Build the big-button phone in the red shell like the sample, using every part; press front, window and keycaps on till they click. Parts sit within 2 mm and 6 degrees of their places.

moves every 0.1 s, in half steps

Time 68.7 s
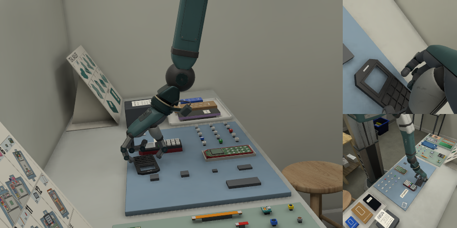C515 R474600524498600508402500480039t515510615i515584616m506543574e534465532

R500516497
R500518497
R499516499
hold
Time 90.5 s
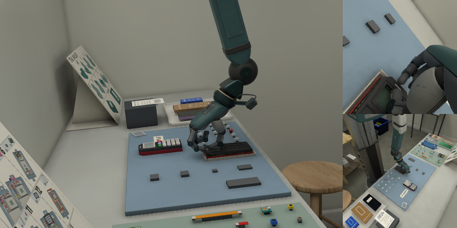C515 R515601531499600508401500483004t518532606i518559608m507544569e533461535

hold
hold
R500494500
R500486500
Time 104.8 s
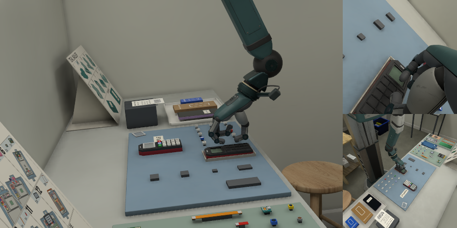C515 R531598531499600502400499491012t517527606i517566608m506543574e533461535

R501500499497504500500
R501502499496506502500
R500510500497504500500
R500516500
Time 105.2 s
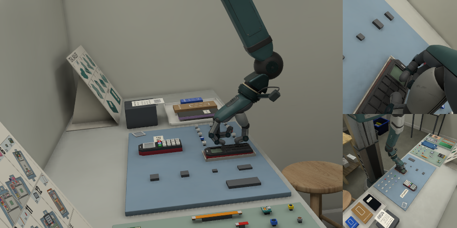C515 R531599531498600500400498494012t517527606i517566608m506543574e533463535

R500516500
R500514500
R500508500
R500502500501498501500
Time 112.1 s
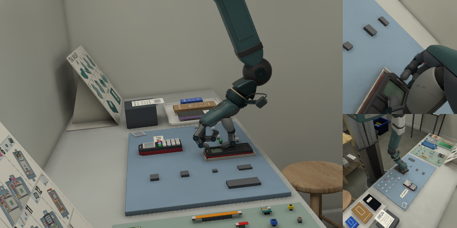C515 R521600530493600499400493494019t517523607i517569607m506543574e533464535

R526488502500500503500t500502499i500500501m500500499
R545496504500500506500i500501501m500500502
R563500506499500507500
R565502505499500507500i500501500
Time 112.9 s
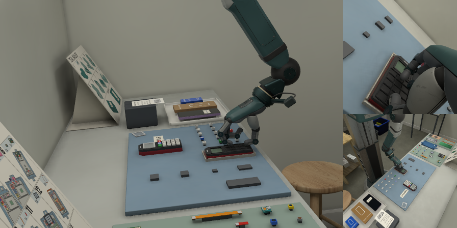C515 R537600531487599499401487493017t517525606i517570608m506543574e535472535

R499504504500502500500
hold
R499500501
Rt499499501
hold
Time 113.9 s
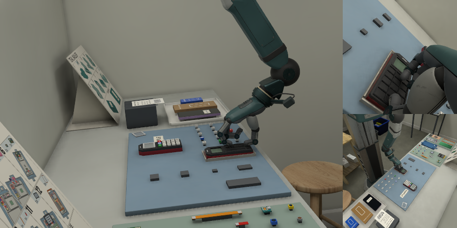C515 R536601532487599499401487495017t517524606i517570608m506543574e535472536

Rt499499500
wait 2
R500502497
R500504494t498500501
R500504497
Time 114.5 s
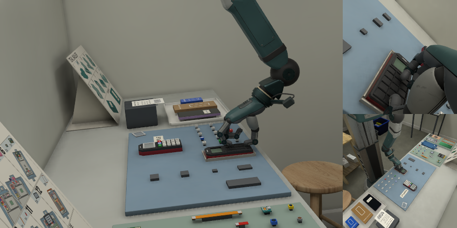C515 R536601532487599499401487495018t517524606i517570608m506543574e535472536

R499504501t499500501
hold
R499504504
hold
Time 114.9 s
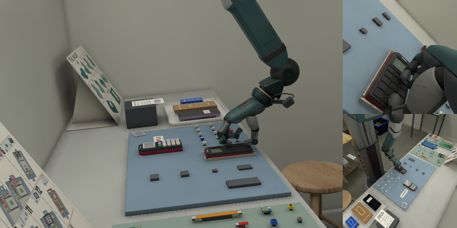C515 R536601533487599500401487495017t518524606i517570608m506543574e535472537

R499504501499500501500
hold
Rt497500501
hold
Rt496500501
R499504501499500501500
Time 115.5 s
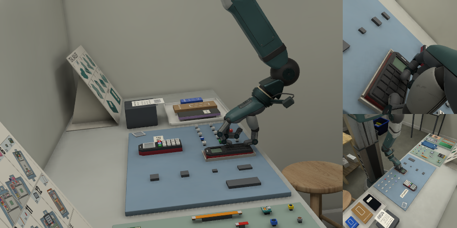C515 R536601533487599500401487496017t519525606i517570608m506543574e535472537

hold
Rt495499501
Rt494499501
hold
R497502500t496504500i500495500
R494494500500498500500t497502499i500497499m500500499
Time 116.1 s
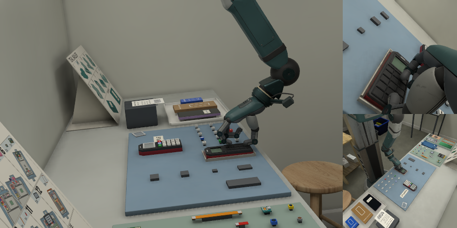C515 R536601533487599499401487497017t519525607i517570608m506543574e535472537

R487486496501496499500t498503499i501497499m500500497
R464488492504492496500t499503499i500498499
R439492487507490490500m500500497
R424496485506488487500t501501501i500499501m500500502
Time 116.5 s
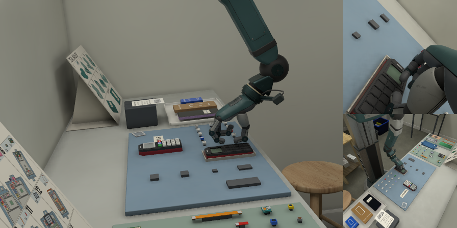C515 R529598532491600502401491492011t517528606i518565607m506543571e533465536

R423500487506488487500t501500500i500499500m500500502
R443508491507492490500t500499500i500500501m500500503
R467514494503496494500t499500500
R487516496t500500501
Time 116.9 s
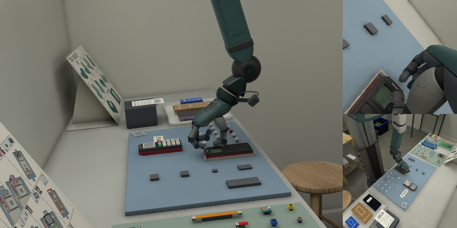C515 R516600531499600506401499486011t517528606i518565608m506543574e533460535

R499516499
hold
R500504500
hold
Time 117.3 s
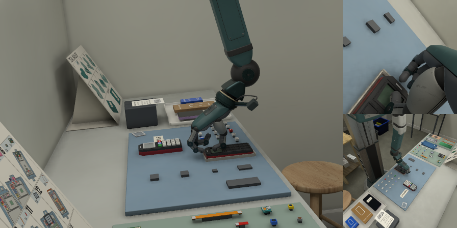C515 R516602530498600506401499486011t518528607i518565608m506543574e533462535

R500500500t500500499
hold
hold
Rt500505500i501494500
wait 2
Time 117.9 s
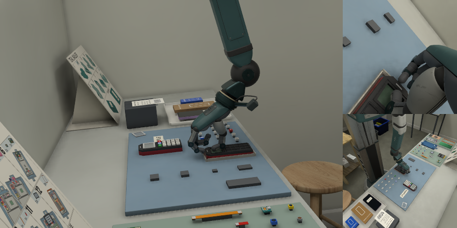C515 R516602530498600506401499486006t518532606i518562608m506543574e533462535

Ri500494499
Rt500501500i500500499
Rt500500499i500496498m500500499
Rt501505497i502493496m500500497
Rt501508495i502489494
Ri502490495m500500497
Rt501510495i502488494m500500497
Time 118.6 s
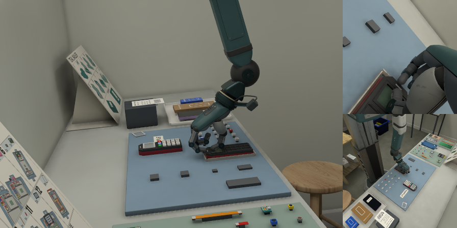C515 R516602530498600506401499486004t518533606i518559608m506543571e533462535

R500498500500498500500m500500497
R500494500m500500497
R500494500m500500497
R500496500500500500500
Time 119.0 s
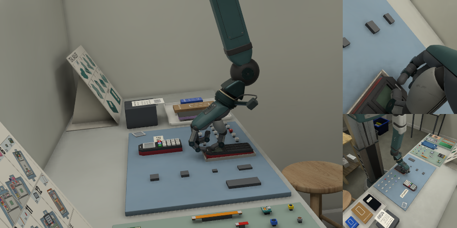C515 R516602530499600506401499485004t518533607i519559608m506543568e533462535

Rm500500497
hold
hold
R500504500i502489494m500501498
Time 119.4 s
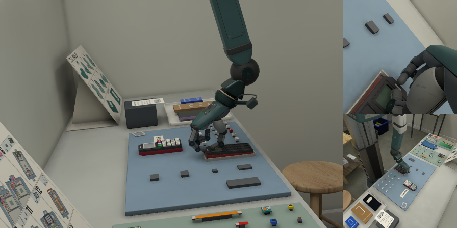C515 R516601530499600506401499486004t518533607i519559608m506543565e533461535

R499506499
R499504499
hold
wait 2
Rt499508496i500491496
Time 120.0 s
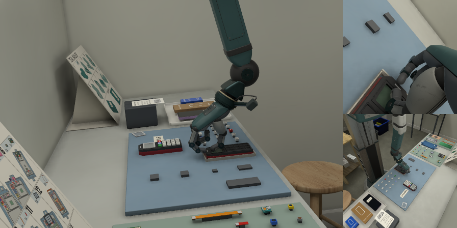C515 R516602531499600506401499486004t519533607i520559608m506544563e533462535

Rt500503499i500497499
Rt500499500i500501500
Rt501496500i501504500
R501502499t500495501i500505500
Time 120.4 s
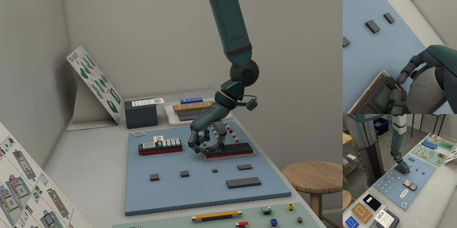C515 R516602530498600506401499486006t519531607i519560608m506544563e533462535

Rt500497500i500505500m500500502
Ri499503500m500499505
Rt499501499m500499505
R500498500m500499505
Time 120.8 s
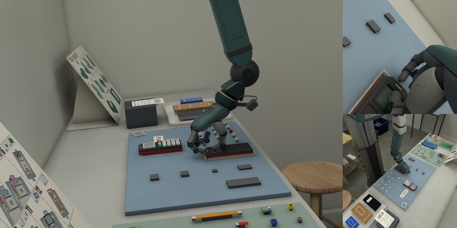C515 R516602530499600506401499485010t518529607i519565609m506543568e533462534

R500490500i499500499m500500505
R500484500m500500505
R500480500
R500482500m500500502
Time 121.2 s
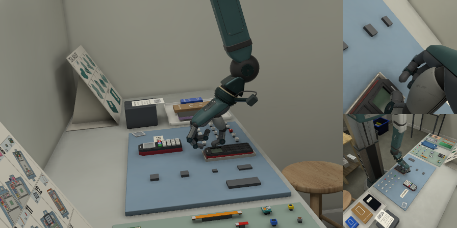C515 R516599530498600506401499485010t518529606i518565608m506543573e533459534

R500488500
Rm500500501
hold
hold
R497490503t498490500i498510500
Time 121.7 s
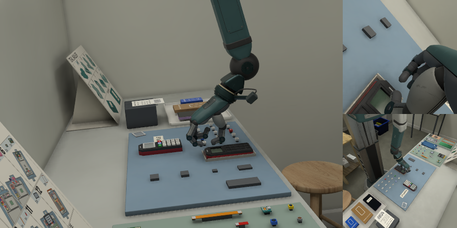C515 R516598530498600506401499485009t518529606i518565608m506543574e532458534

R491480510501500501500
R476482529507498504500i499508500
R458490549512498505500
R446496565515498508500t500499500
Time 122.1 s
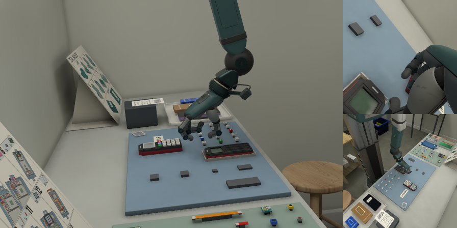C515 R511595536496599511401498484024t516520606i516574608m506543574e532455539

R438498574517496508500
R437500575519494506500
R437500578520494508500
R437500578520494508500
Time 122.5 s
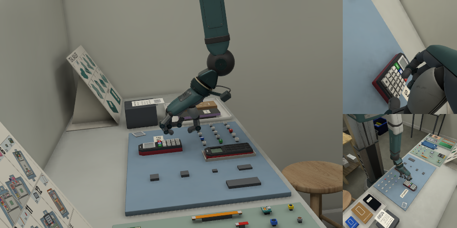C515 R497594553490597524402495480024t516519606i517574608m506543574e533456549

R437500578520494508500
R437498578522492506500
R436500577521492503500
R437500575521492503500
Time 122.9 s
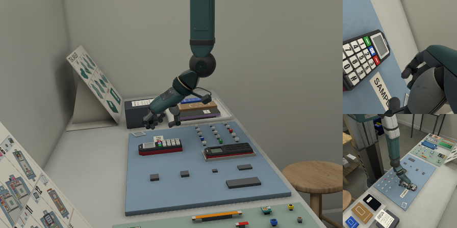C515 R483594571485591538404495474024t516519606i517574608m506543574e534460558

R437500578523492505500
R439502577523492505500
R440508572521492503500
R449522559519492503500
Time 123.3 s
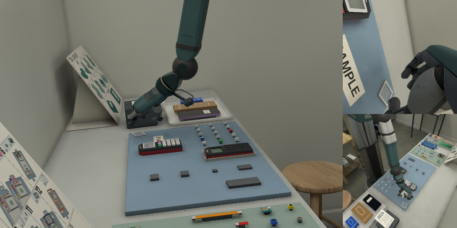C515 R469595588480583552406498467024t516519606i517574608m506543574e537468564

R464538543514494502500
R480538525
R493530507
R499516499501500501500
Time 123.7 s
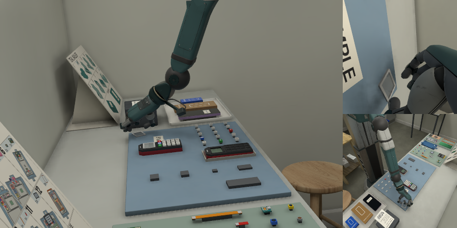C515 R463602595479580557406500465024t516519606i517574608m506543574e542481565

hold
hold
R500500500500500500500
R500502500
R500510497
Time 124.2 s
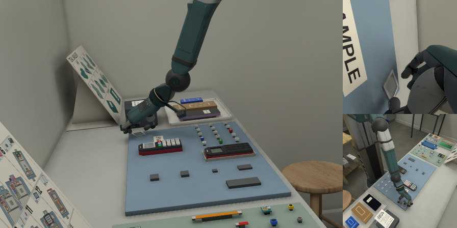C515 R463603595478579557407500464024t516519606i517574608m506543574e542483564

R498516496
R498512496
hold
hold
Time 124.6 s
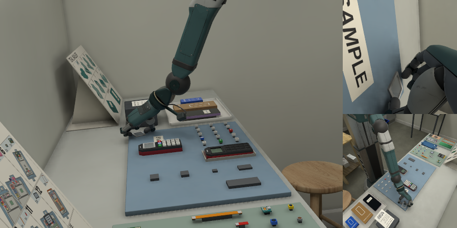C515 R463605594478579557407499464024t516519606i516574608m506543574e543486564

hold
Rt501504500i501495500
hold
hold
Ri500495500
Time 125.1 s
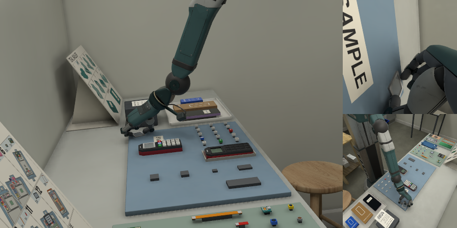C515 R463605594478579557407499464019t517523606i517570608m506543574e543485564

Rt500503500i500495500
hold
Rt500501500i500499500
Ri500497499
Rt500503499i501495498m500500497
Rt500504498i501494497
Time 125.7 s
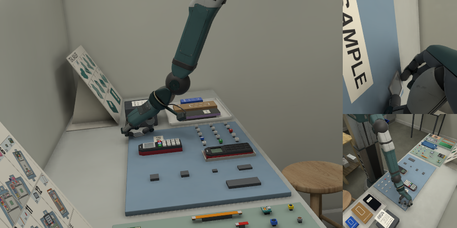C515 R463605594478579557407499464017t517524606i517569608m506543573e543485564

R501502501499500499500m500500497
R501502501496502499500t500505498i501492497m500500497
R499502501490508496500i501492498m500500497
R499502501484512494500m500500497
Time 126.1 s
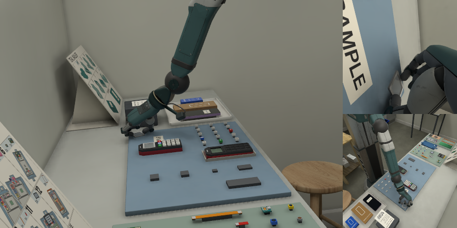C515 R463605594480582554406499467017t516524606i517569608m506543569e543485564

R500504503481514494500
R500504503481516494500t501505498m500500497
R500504503481516494500
R500506506483518495500
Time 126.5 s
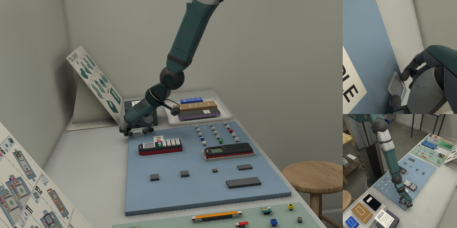C515 R463605593488588546403499476017t516524607i517568608m506543567e543484564

R500506506481520497500t502506498i501493498m500501497
R502506504481520497500
R502506504481520497500
R503506506481522497500
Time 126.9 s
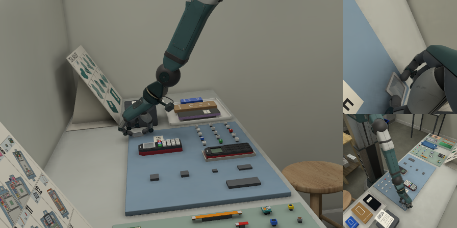C515 R463605593496594533400499492018t515523607i517568607m506544563e543485565

R503506506480524498500
R503508506482524499500
R503508506482524499500
R504508504480524501500
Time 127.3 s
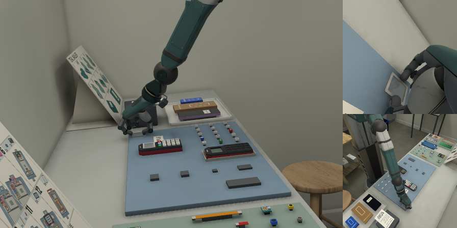C515 R463606593501598519400499509018t516523607i517568607m506544563e544486566

R504508504482524502500
R504508504482526502500
R504508504482526502500
R506508505483524504500t502504498i500496501m500500501
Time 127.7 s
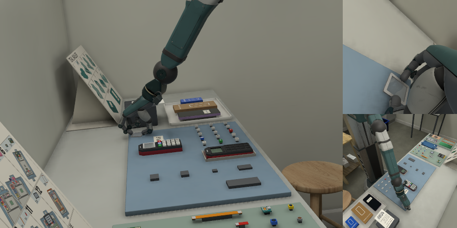C515 R463606593500600506404499527018t515523607i517568607m506544563e544486566

R506508505487518502500
R504508504490514502500m500500503
hold
R504508504496504499500t501504498i500495499
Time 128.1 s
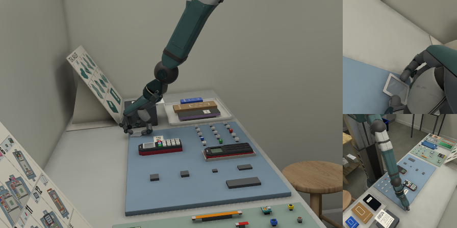C515 R463606592498600499407498536018t516523607i517568607m506544566e545486567

hold
Rt501505498i501494499m500500499
hold
Ri500498500
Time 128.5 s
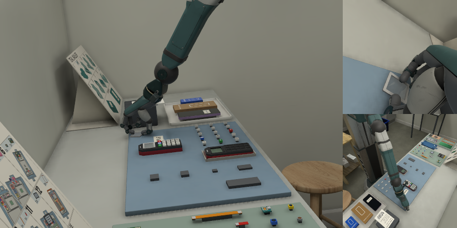C515 R463606593498600498407499537014t517524606i518563605m506544565e545486567

R503506503t500502499i499503501m500499503
Rt500498500i499508502m500499507
Rt500496501i499509503m500499508
Ri498510503m500500506
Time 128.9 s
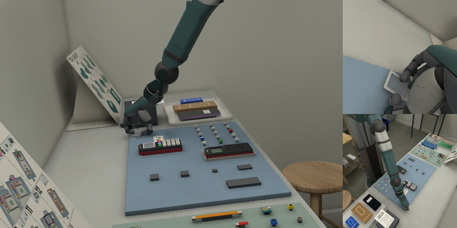C515 R463606593498600498407499538015t517524606i518566605m506543571e545486567

Rt500498500i498509503
Ri498508504
Ri498507504
Ri499507504
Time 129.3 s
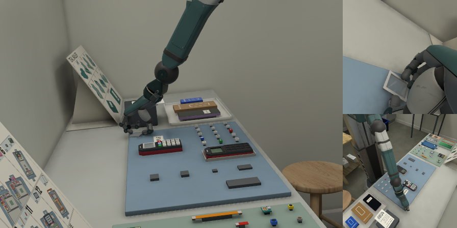C515 R463606593498600498407499538020t517522606i517571606m506543574e545486567

hold
hold
hold
Ri499502502
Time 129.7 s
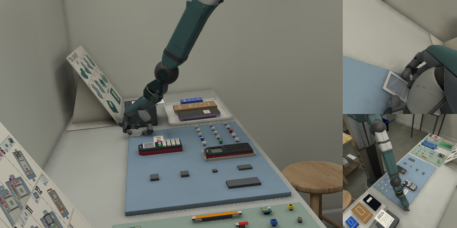C515 R463606593498600498407499538021t517522606i517574608m506543574e545486567

Rt500505500i500496500
Ri500495500
Rt501504500i501495500
Ri501495500
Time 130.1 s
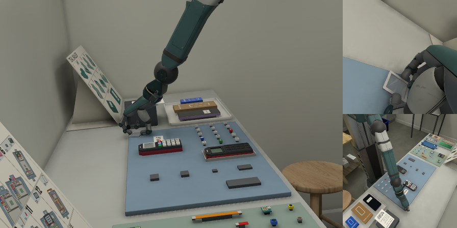C515 R463606593498600498407499538017t517526606i517572608m506543574e545486567

Rt500497500i500498499
Rt499499499i500496498m500500499
Rt500502498i501495498m500500497
R503504500500500500500t500502500i500498500
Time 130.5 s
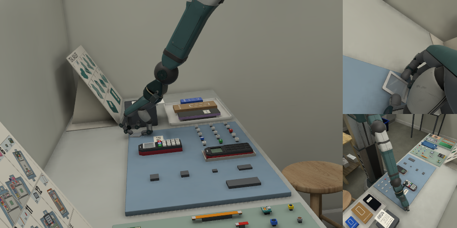C515 R463606593499600498407499538018t517524606i517571607m506543572e545486567

R503502500t500503500i500497500m500500497
R503500500t500504500i500496500m500500497
R501498501t500504499i501495499m500500497
R501496501t500505499i501494499m500500497
